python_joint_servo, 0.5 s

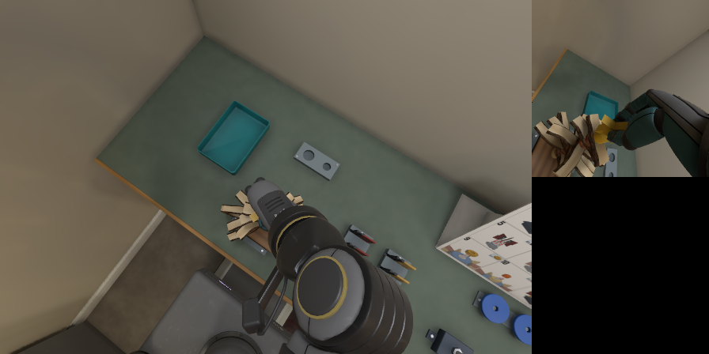R joints -25 -18 -17 116 28 62 -64, 363 135 352, -1 -1 -100, 46 89 -1, 7, tips 11 29 104, 16 48 105, 4 50 105. Torso joints 572. Base. Camera 333 113 729, 19 13 -97, 57 -82 0
arm.servo_j([-0.428, -0.308, -0.292, 2.018, 0.495, 1.088, -1.118])
arm.gripper.move(0.007)
arm.move_thumb(0.011, 0.029, 0.104)
arm.move_index(0.016, 0.048, 0.105)
arm.move_middle(0.004, 0.050, 0.105)
torso.move(0.572)
base.move(0.000, 0.000, 0.000)

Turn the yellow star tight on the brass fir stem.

arm.servo_j([0.238, -0.525, 0.592, 2.109, -0.093, 0.945, 0.687])
arm.gripper.move(0.000)
arm.move_thumb(0.015, 0.050, 0.096)
arm.move_index(0.016, 0.034, 0.100)
arm.move_middle(0.004, 0.042, 0.102)
